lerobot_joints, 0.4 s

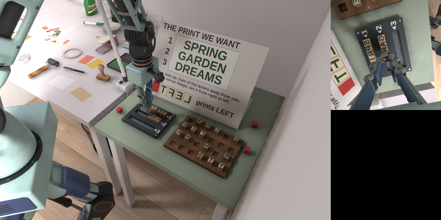R joints -22 37 18 117 -23 29 -77, 373 257 78, 1 -1 -100, -71 -70 0, 17. Torso joints 355. Base. Camera 316 -364 673, 14 69 -71, 98 -21 -1
{"j1.pos": -22.2, "j2.pos": 36.9, "j3.pos": 17.9, "j4.pos": 117.1, "j5.pos": -23.4, "j6.pos": 29.3, "j7.pos": -77.1, "grip.pos": 12, "t1.pos": 354.6, "forward.pos": 0.0, "left.pos": 0.0, "turn_left.pos": 0.0}

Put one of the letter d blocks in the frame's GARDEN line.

{"j1.pos": -22.8, "j2.pos": 37.3, "j3.pos": 17.9, "j4.pos": 117.4, "j5.pos": -23.4, "j6.pos": 28.7, "j7.pos": -76.5, "grip.pos": 0, "t1.pos": 354.6, "forward.pos": -0.1, "left.pos": 0.1, "turn_left.pos": 0.0}
